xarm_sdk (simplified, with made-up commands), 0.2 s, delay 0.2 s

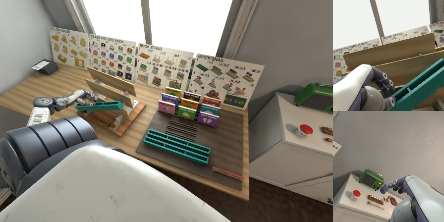R 501 -405 377, 53 0 -85, 85 0 53, 96, tips 15 -12 123, 21 106 124, 4 106 125, -13 107 122, -28 104 102. L 280 695 158, 49 -30 -82, -85 -34 -39, 5, tips 15 -38 123, 24 -58 125, 6 -58 125, -10 -40 60, -21 -41 53. Base. Head 37 52. Camera 110 44 750, 49 36 -79, 60 -80 0
right.set_servo_cartesian([501.3, -405.3, 377.5, 148.0, 0.1, 90.0])
right.set_gripper_position(850)
right.move_thumb(15.0, -12.1, 123.0)
right.move_index(21.1, 105.7, 124.2)
right.move_middle(4.0, 106.4, 125.3)
right.move_ring(-12.5, 106.8, 121.6)
right.move_little(-28.1, 104.4, 102.2)
left.set_servo_cartesian([280.4, 694.6, 157.9, -154.5, -25.1, -79.5])
left.set_gripper_position(47)
left.move_thumb(15.1, -37.9, 123.3)
left.move_index(24.2, -58.2, 125.3)
left.move_middle(5.6, -58.2, 125.1)
left.move_ring(-9.9, -40.5, 60.3)
left.move_little(-21.3, -41.0, 53.4)
base.move(0.0, 0.0, 0.0)
head.move(36.5, 52.4)

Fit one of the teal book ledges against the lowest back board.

right.set_servo_cartesian([501.4, -404.9, 377.2, 148.0, 0.3, 90.1])
right.move_thumb(14.9, -12.0, 123.1)
right.move_index(21.1, 105.6, 124.2)
right.move_middle(3.9, 106.3, 125.3)
right.move_ring(-12.6, 106.7, 121.6)
left.set_servo_cartesian([275.1, 696.8, 152.9, -155.6, -27.4, -75.6])
left.set_gripper_position(150)
left.move_thumb(15.1, -30.9, 124.3)
left.move_index(24.2, -61.9, 125.3)
left.move_middle(6.4, -63.2, 125.0)
left.move_ring(-9.9, -40.4, 64.4)
left.move_little(-21.2, -39.1, 59.7)
base.move(0.1, -0.1, 0.0)
